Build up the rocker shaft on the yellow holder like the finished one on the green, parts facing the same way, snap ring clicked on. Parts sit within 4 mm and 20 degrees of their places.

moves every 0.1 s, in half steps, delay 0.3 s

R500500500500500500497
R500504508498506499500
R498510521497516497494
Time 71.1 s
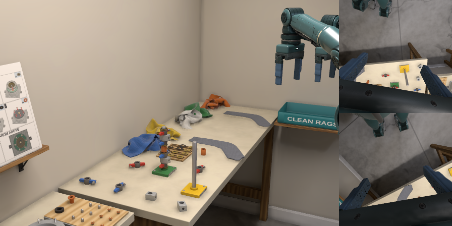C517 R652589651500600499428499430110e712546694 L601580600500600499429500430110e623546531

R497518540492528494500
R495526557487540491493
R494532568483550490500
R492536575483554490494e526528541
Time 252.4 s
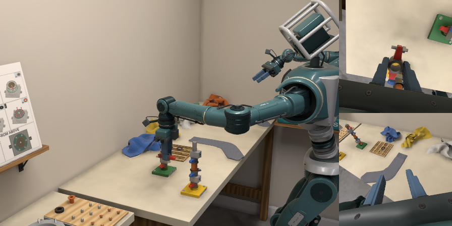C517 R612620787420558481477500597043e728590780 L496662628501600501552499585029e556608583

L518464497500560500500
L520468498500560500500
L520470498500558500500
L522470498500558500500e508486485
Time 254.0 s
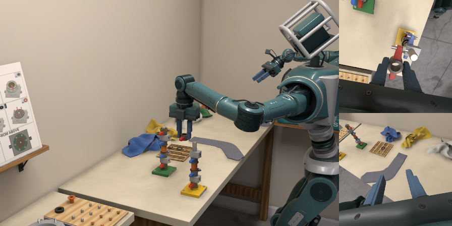C517 R612620787420558481477500597043e728589780 L513642626500600501589500454029e564603573

L504500499
L512500499
L524500497
L537500498
L541500497500502500500
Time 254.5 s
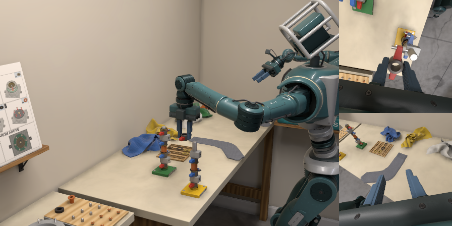C517 R612620787420558481477500597043e728589780 L513642626500600500589500454029e564603573

L534500497
L524502497
L515506500
L504510501
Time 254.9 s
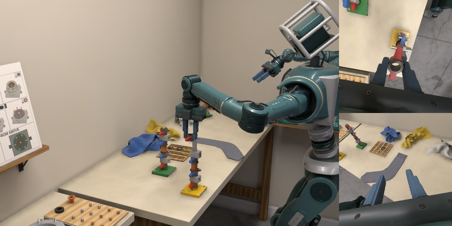C517 R612620787420558481477500597043e728589780 L520642625500600500589500454029e569603569

L500510500
L500510500
hold
hold
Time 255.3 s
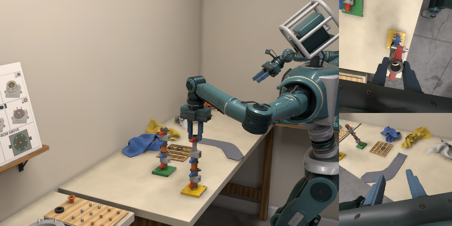C517 R612620787420558481477500597043e728589780 L523644625500600500589500454029e570604568

hold
hold
L502510499
L502520499
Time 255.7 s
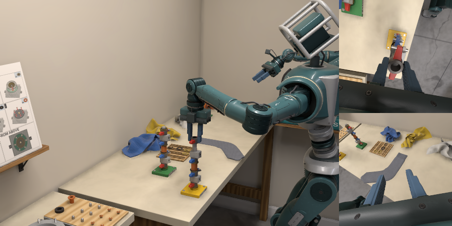C517 R612620787420558481477500597043e728589780 L523645625500600500589500454029e570604568

L501528502
L501528502
L501524502
L502518499500500500512
L502510499
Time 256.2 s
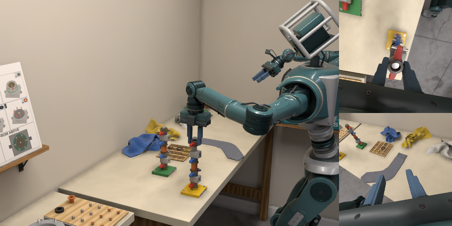C517 R612620787420558481477500597043e728589780 L523649625500600500589500454029e570604568

L500504500
hold
hold
hold
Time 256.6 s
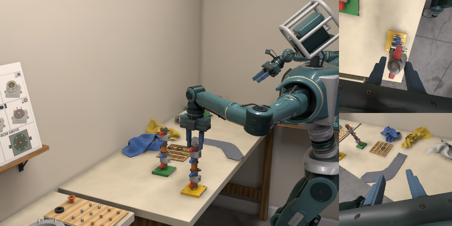C517 R612620787420558481477500597043e728589780 L523652625500600500589500453041e570605567

L500480500
L501462504502498499500
L499454527504490499500
L499460556507480496500
Re500502500 L499484585511470495500e458494541
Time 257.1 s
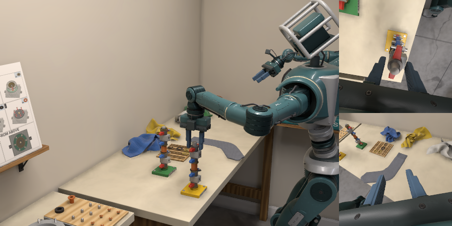C517 R612620787420558481477500597043e728589780 L523650625500600500589500454041e570604568

L499510606515462494500
L499522615517458495500
L498524617519456495500
L497524615520456497500
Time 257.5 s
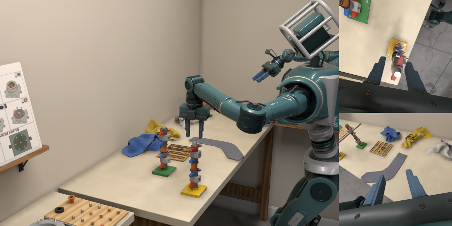C517 R612620787420558481477500597043e728590780 L523644638502600507595500469041e562604575

L496524613518458499500
L499526615517458501500e467506553
L498524613518458503497e469506559
L497522615518456505500
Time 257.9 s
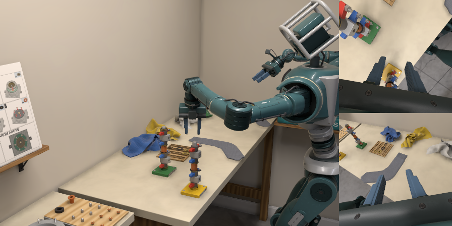C517 R612620787420558481477500597043e728590780 L522650663501598520600499501041e553607587

L497526615518456505500
L496532611518458505500
L497542607516462506500
L497554601512466507500
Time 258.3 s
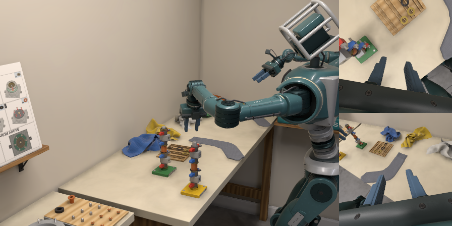C517 R612620787420558481477500597043e728590780 L521655687490595530595500531038e547609601

L497566594510468507500
L497576586510472507500
L499582577508476508500
L498582565506480507500
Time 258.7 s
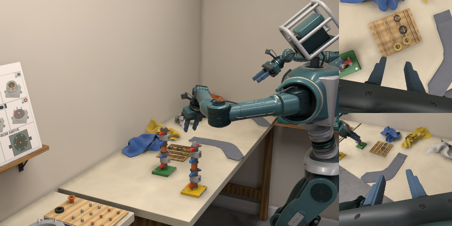C517 R612620787420558481477500597043e728590780 L521665709478591535583499555038e543615618

L497576555505484505500
L496558538503488503500
L498536523503494503500
L499518511
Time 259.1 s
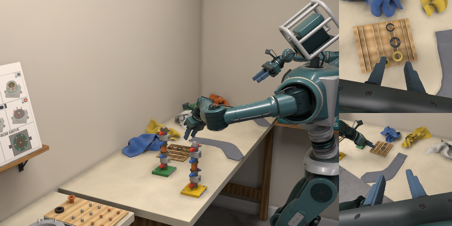C517 R612620787420558481477500597043e728590780 L521681725468588536573499568038e545625633

L499506502501498502500
hold
hold
hold
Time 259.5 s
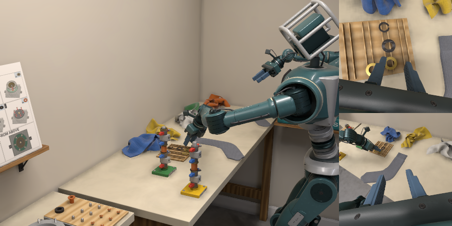C517 R612620787420558481477500597043e728590780 L520688730465586536570499571038e546628636

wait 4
L495510497
L491520496
L489530497
L492532500
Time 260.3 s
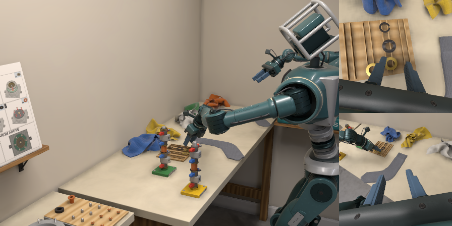C517 R612620787420557481477500597043e728590780 L520689730464586536570499571038e546628636

L496530499
L498520501
L500510500
hold
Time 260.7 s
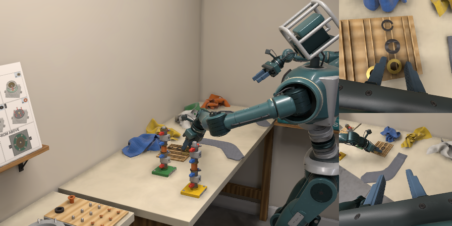C517 R612620787420558481477500597043e728590780 L518695729464586535570500571038e547631637

hold
L500500500500500500490
hold
hold
hold
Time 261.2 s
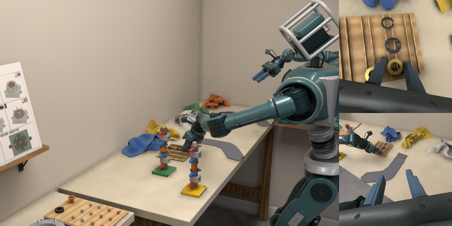C517 R612620787420558481477500597043e728590780 L518696729464586535570500571038e547632637

L500498500
L500484500
L500470500e493478496
L500466500
